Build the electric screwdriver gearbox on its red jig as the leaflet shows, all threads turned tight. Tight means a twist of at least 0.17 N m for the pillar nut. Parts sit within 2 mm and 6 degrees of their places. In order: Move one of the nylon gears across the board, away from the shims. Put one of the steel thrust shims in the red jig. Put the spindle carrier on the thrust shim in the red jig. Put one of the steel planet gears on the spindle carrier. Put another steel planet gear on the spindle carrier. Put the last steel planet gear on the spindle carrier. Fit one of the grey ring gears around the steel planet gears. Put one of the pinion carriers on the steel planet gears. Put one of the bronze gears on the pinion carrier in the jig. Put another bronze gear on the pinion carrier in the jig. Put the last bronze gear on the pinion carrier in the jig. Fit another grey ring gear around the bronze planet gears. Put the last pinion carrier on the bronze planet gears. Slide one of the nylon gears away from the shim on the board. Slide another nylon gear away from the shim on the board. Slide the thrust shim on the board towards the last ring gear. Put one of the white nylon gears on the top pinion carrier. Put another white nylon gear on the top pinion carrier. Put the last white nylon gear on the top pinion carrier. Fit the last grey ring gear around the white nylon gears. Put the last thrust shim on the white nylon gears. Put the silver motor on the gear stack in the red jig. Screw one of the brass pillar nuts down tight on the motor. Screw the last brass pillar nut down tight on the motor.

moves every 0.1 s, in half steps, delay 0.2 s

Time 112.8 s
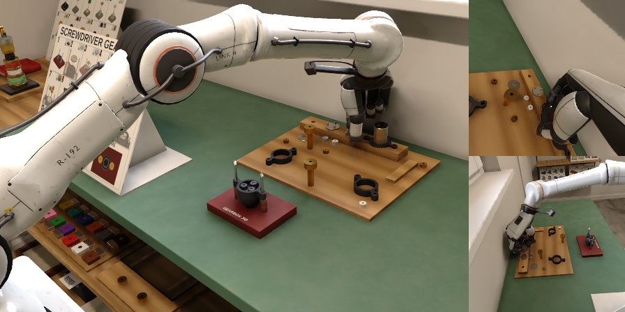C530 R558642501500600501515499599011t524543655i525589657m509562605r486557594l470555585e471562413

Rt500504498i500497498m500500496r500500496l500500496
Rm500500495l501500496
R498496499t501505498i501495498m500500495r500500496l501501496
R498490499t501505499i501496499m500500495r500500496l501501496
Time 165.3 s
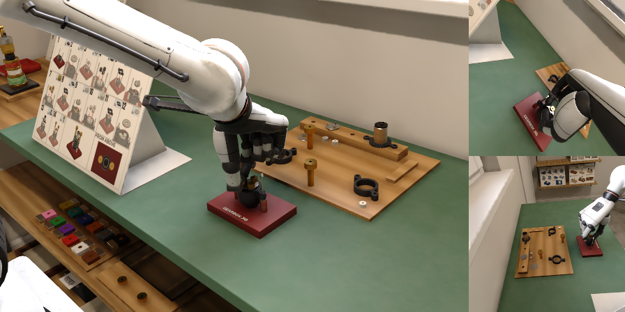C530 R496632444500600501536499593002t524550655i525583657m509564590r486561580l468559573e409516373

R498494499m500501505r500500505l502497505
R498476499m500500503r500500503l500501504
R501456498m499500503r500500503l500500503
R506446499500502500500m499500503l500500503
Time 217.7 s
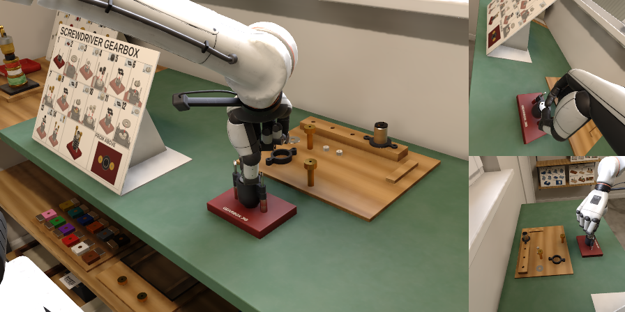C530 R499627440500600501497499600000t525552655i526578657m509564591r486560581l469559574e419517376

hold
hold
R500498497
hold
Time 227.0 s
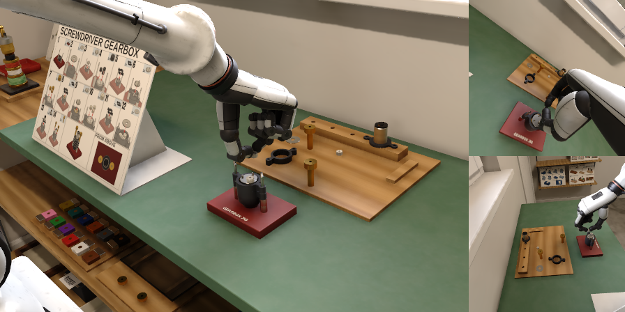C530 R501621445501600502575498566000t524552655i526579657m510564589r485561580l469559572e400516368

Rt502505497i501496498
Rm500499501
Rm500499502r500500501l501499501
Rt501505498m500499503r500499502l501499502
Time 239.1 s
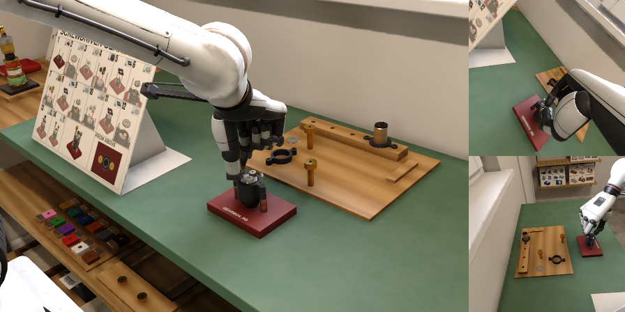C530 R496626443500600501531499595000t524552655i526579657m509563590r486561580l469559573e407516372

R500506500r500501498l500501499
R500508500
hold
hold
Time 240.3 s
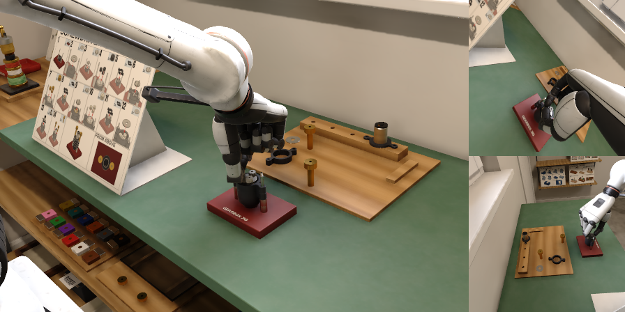C530 R496628443500600501531499595000t525553654i527579657m509564589r486561580l469560572e408516372

hold
hold
R498502499
R498506499
hold
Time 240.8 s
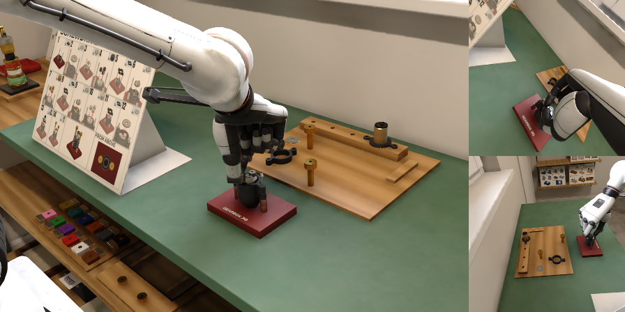C530 R496628443500600501531499595000t525553654i527579657m509564589r486561580l469560572e408516373

hold
hold
R501500498
Rt500504498i500496498
Rt499500500i500499500
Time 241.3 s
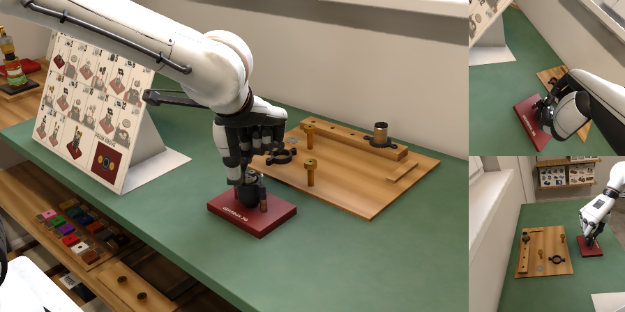C530 R496629443500600501531499595000t525553654i527579657m509564589r486561580l469560572e409516373

Rt500499500i500501500
Rt500498500i500502500
Rt500497500i500503500
Rt500497500i499505500m500499504r500499502l500499502
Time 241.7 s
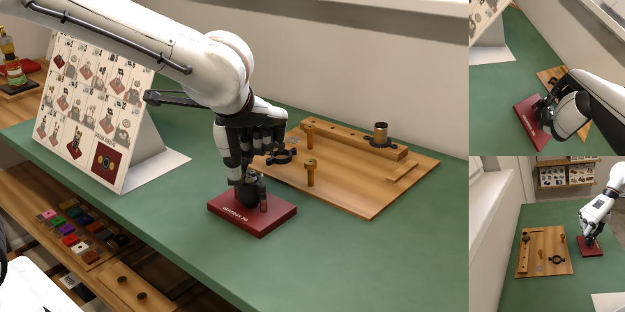C530 R496629443500600501531499595000t525552654i526579657m509564589r486561580l469560572e409516373

Rt500499500m500499508r500498506l501496504
Rm500499508r500498505l500498506
R498486499m500500509r500498509l502497505
R498464499i500499499m500500504l501499507
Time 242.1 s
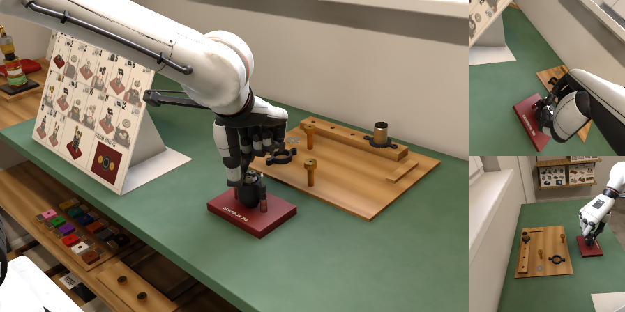C530 R496629443500600501531499595003t525549654i526584657m509563595r486559584l469557575e409516373

R502452504500496500500m499500503r500499507l501499506
R505456514500490500500m499500503r500500503
R513472527500480500500t500494500i499505500r500500502
R519490536500468500500t499488501i498511500m500500503
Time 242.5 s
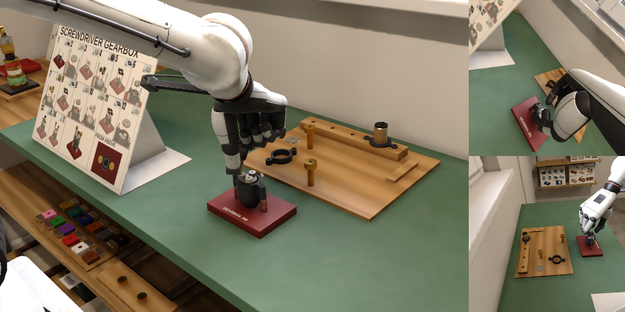C530 R496622444501600501529498596003t525550654i525584657m509563601r486557592l470555583e406516372

R523504544499462502500t499484502i498515500
R523510546500462503500m500499502
R521514545502462501500t499493501i499506500
R521514543503464500500t500498499
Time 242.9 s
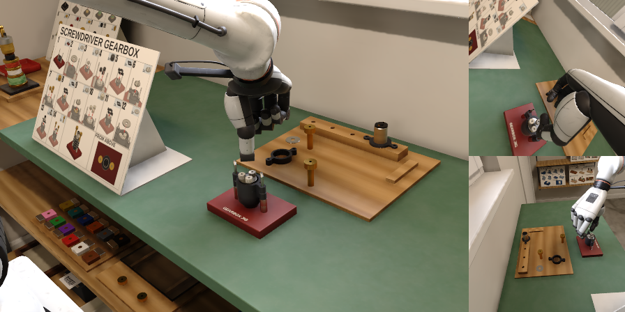C530 R501620452500600500505500600023t524536656i524597657m509562604r486557593l470555584e416517377

R521514543502464501500t500499498
R521512545502462501500
R521514545500462500500
R521514545500462500500
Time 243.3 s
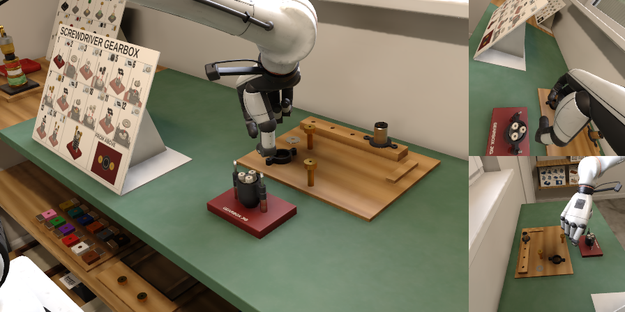C530 R505623462500600500477499597028t523532655i523601657m509562606r486557593l470555584e432521385

R523514544502462501500
R521512543503464500500
R520512544503464500500
R520512544502462501500
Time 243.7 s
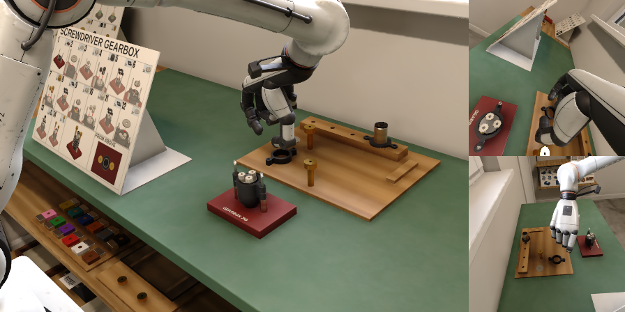C530 R510627472499600500449499586028t523532654i523601657m509562606r486557593l470555584e446530395

R520516544500464500500
R519522541500466500500
R516528536500470500500
R511536523500480500500
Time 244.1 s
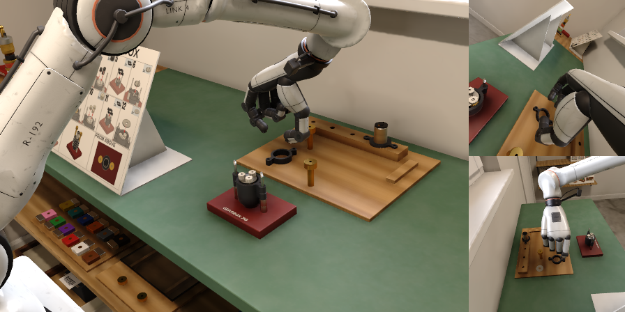C530 R515630482499600501427499568028t523532654i523601657m509562606r486557593l470555584e458542406

R505530511500490500500
hold
R500500500
hold
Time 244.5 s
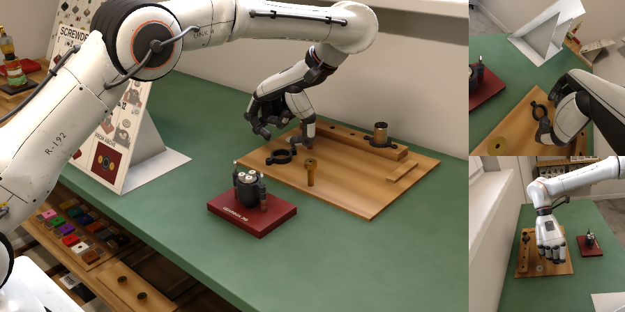C530 R517637487499600500418499558028t523532654i523601657m509562606r486557593l470555584e465554413

hold
R498514499500498500500
R500530500
R500538500500498500500
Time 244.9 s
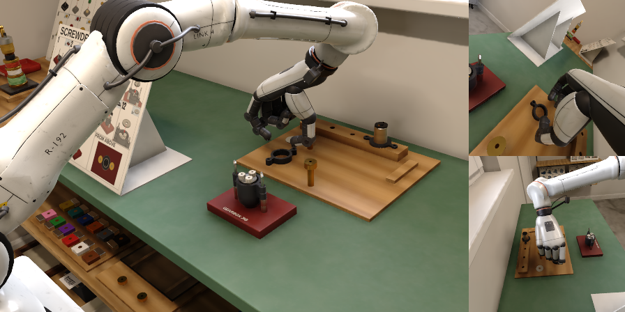C530 R517637487499600500418499558028t523532654i523601657m509562606r486557593l470555584e465554414

R500532497
R500524497
R498518499
R498508499
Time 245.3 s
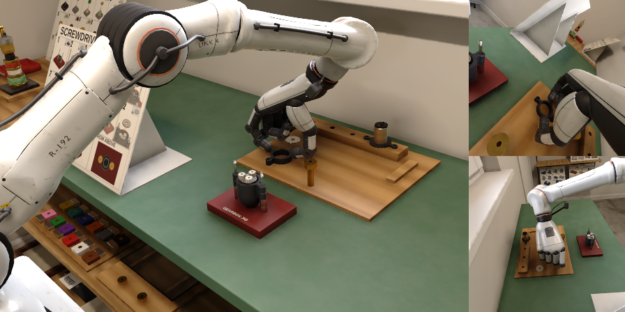C530 R517644487499600500418499557028t523532654i523601657m509562606r486557593l470555584e466557415

hold
hold
Rt500506500i500498500
Rt501508500i501496500
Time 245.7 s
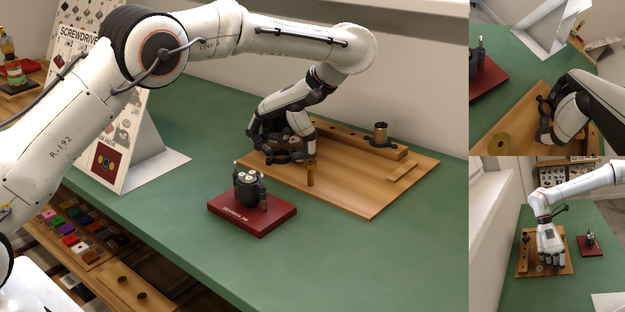C530 R517646487499600500418499557028t523532654i523601657m509562606r486557593l470555584e466557415

Ri501495500
Rt500501500i500498499
Rt500503498i501495497m500500497r500500497l501501498
Rt500507497i501492496m500499495r500500496l501501496
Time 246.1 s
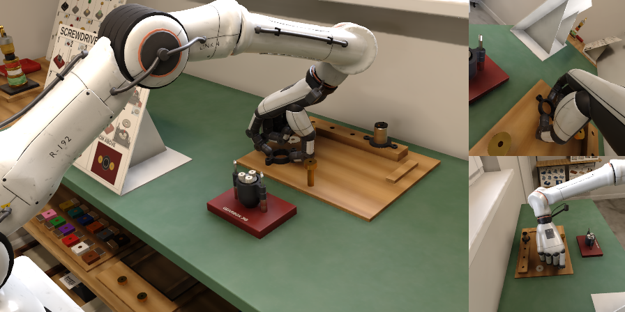C530 R517646487499600500418499557023t524536655i524600657m509562606r486557593l470555584e466557415

Ri501492497r500500496
R498490499t501508498m500500495r500500496l501501496
R498478499m501500495r500500496l501501497
R498466499r500501496l501501497
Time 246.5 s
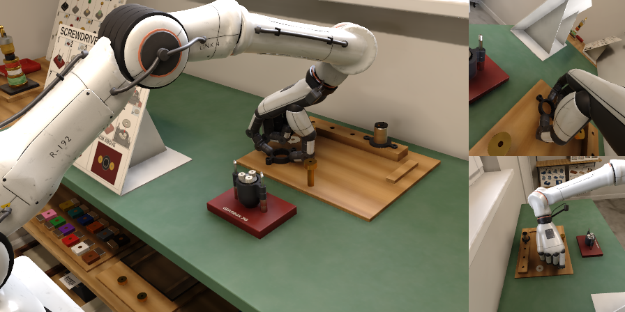C530 R517646487499600500418499557022t524536654i524598656m509561601r486557590l470556581e466557415

R501462498m500500496r500501496l500501497
R500474497m500500496r500501496l500501497
R500490497
R498498499m500501496r499501497l500501497
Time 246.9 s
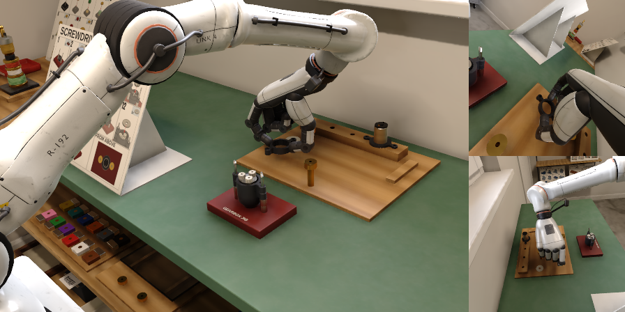C530 R517639487499600501418499557022t524536654i524598656m509561595r486558584l470558576e466555414

hold
R498496499m500502498r499502498
R494480491500508500500m500502498r500502498
R491464481500516500500
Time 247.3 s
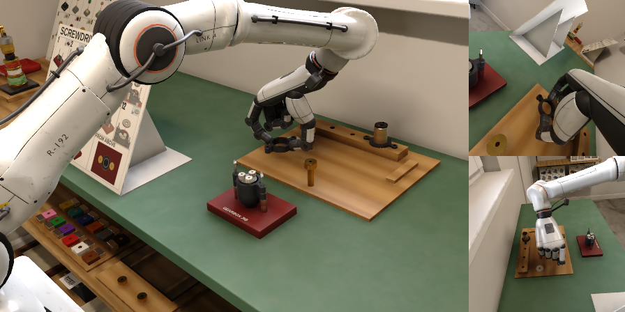C530 R517639487499600500418499557023t524536654i524598656m509562590r486559581l469559573e465555414

R488460469501524498500
R485470459500532500500
R483476455500538500500
R481480454500538500500
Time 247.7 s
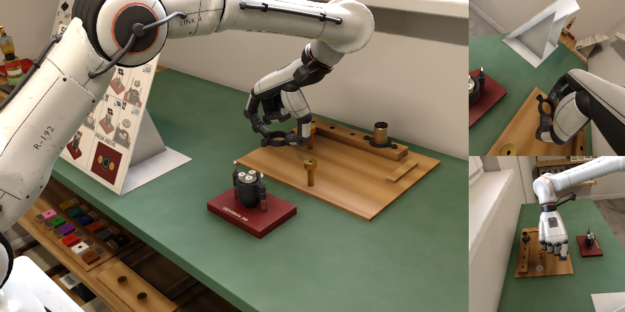C530 R515633483499600500426499568024t524536654i524598656m509564589r486561580l469559572e461547410

R480480456500538500500
R483482455501536498500
R483480455501536498500
R481480454500538500500
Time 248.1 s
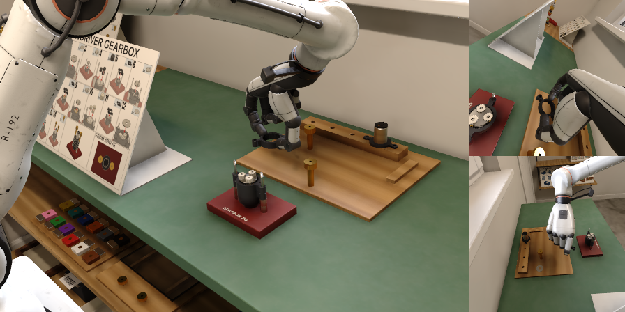C530 R512630474499600500446499584024t524536654i524598656m509564589r486561580l469559572e451534399

R480482456500538500500
R482482457500536500500
R482482457500536500500
R482482457498536499500
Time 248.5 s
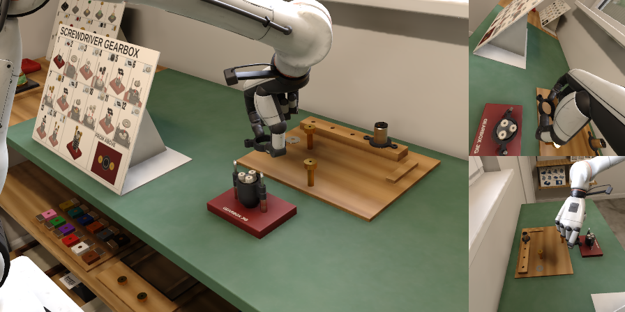C530 R508626464500600501476499597024t524536654i524598656m509564589r486561580l469559572e438524389

R481482454498536499500
R481482454498536499500
R480482456498536499500
R482484460500536500500
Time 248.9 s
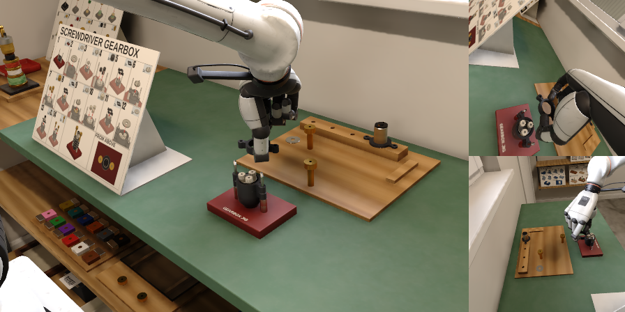C530 R504622454500600501504499600024t524536654i524598656m509564589r486561580l469559572e425518381

R483488458500536500500
R484496461498532499500
R487510471497524500500
R493520482497514500500
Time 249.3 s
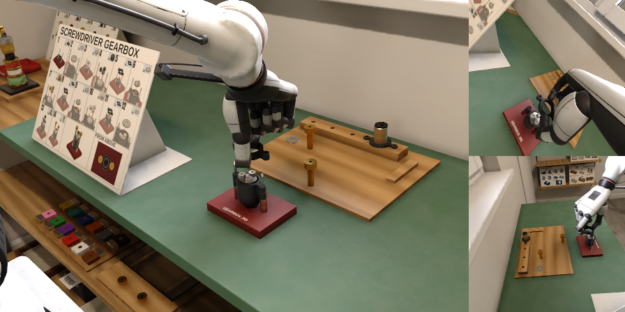C530 R501620445500600502531498595024t524536654i524598656m509564589r486561580l469559572e410516374

R498514493
R498504499
hold
hold
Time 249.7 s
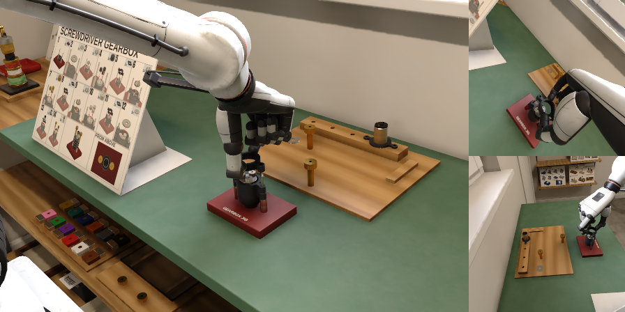C530 R499623442500600501540499592024t524536654i524598656m509564589r486561580l469559572e405516371

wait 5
R501500498
R501502498
R501508498
R498514499
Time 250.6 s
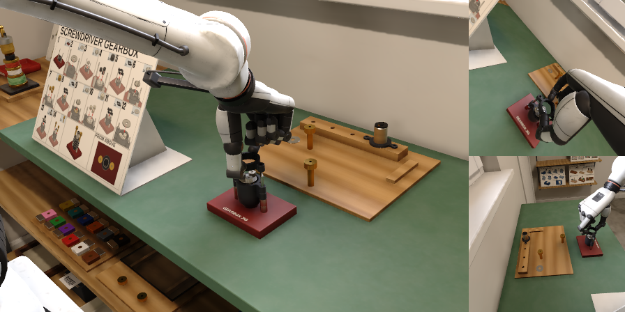C530 R499623442500600501540499592024t524536654i524598656m509564589r486561580l469559572e405516371

hold
hold
hold
hold
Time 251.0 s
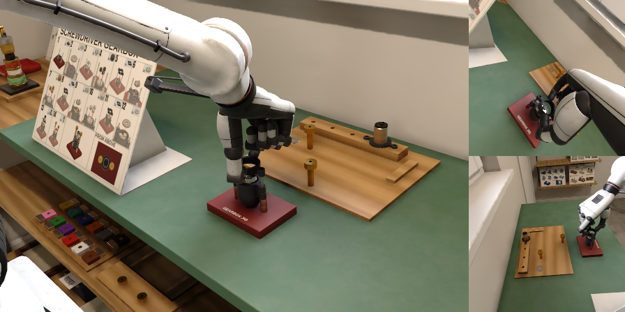C530 R499625442500600501540499592024t524536654i524598656m509564589r486561580l469559572e406516372

R501508498
R501516498t500508497i501493499
R500514500
hold
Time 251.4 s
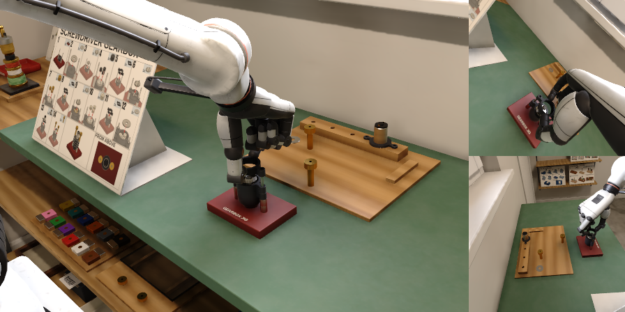C530 R499626442500600501540499592024t524536654i524598656m509564589r486561580l469559572e407516372

hold
hold
R500504500
R498510499
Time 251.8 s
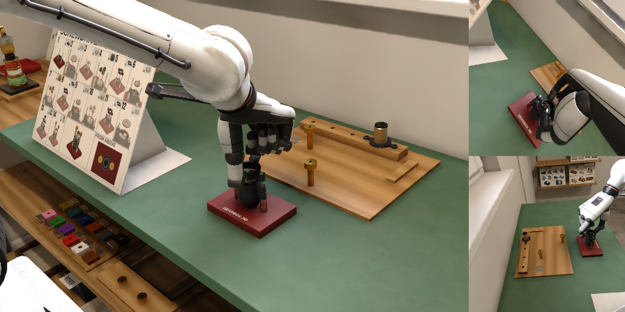C530 R499627442500600501540499592023t524537654i524599657m509564589r486561580l469559572e407516372

hold
hold
hold
R500506500
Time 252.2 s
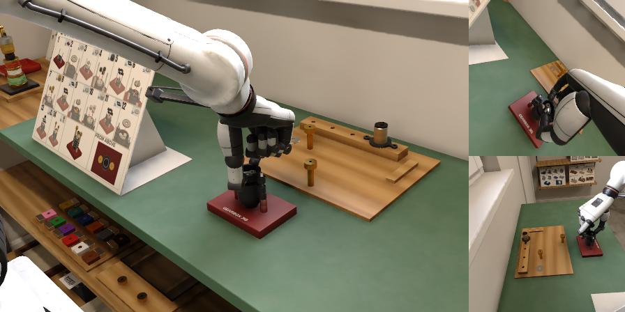C530 R499629442500600501540499592023t524537654i524599657m509564589r486561580l469559572e408516373

R501514498
R501512498
hold
hold
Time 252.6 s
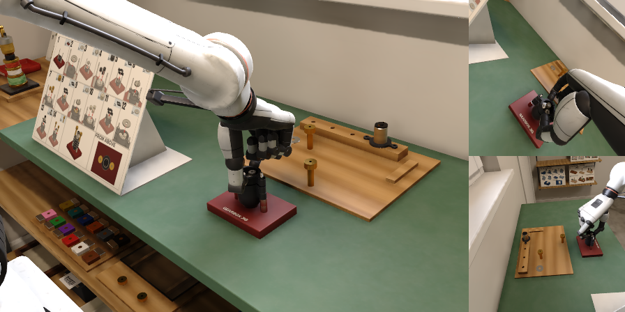C530 R499630442500600501540499592023t524537654i524599657m509564589r486561580l469559572e409516373

hold
Rt500506499i501494499
Rt500502500i500498500
Rt500499500i500501500
Rt500499500i500501500
Rt500498500i500502500
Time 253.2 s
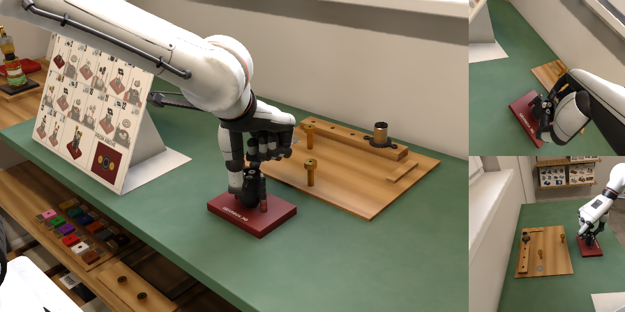C530 R499631442500600501540499592024t524536654i524599657m509564589r486561580l469559572e409516373

R500500500t499498500i499502501
Rt499497502i499503503
Ri499502502
Rt500498502m500498507r500497504l501497503
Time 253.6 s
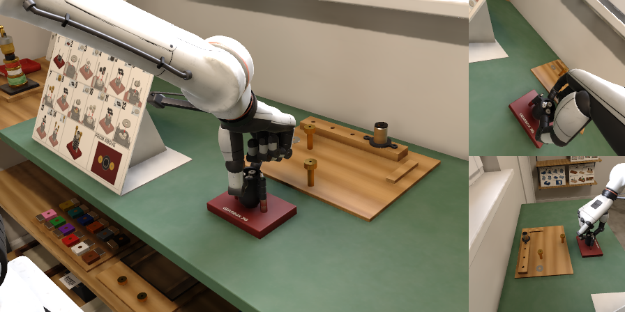C530 R499631442500600501540499592028t523534654i523602657m509564589r486561580l469559572e409516373

Ri500499499m500499508r500497509l501497508
R500494500t500499501m500499508r500497509
R500476500m500500509r500499503l500499503
R500458500502500501500m500499508r500500503l500500502
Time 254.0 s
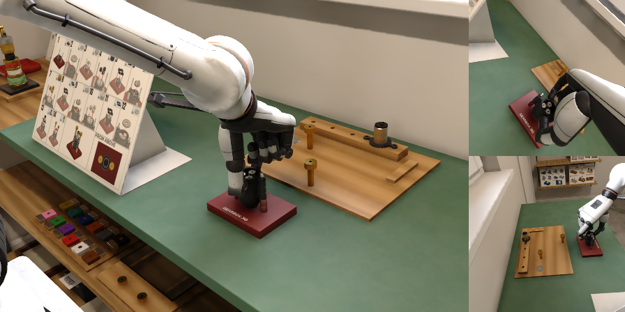C530 R499631442500600501540499592030t523531656i523603659m509562595r486558584l470556576e409516373

R502452507502498501500r500500503l500500502
R509458521500496503500m500500502
R521476550500494503500r500500503l500500503
R531494577500490503500t501503498i501497498m500500501r500500503l501500503
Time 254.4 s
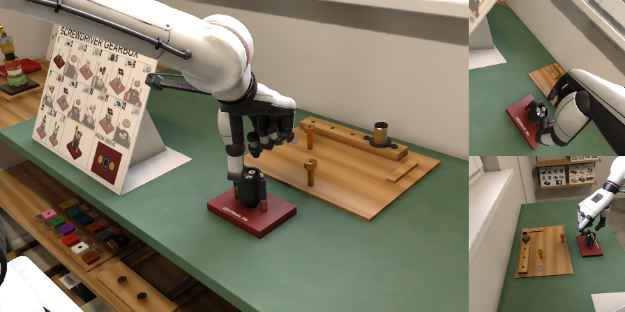C530 R500622443500600502539498592030t523531657i523602658m509562604r486557591l469556581e407516372

R536508590500488503500t501505498i501495498
R538514597502488504500
R538518597503488502500i500495500
R537520599504488501500i500497500
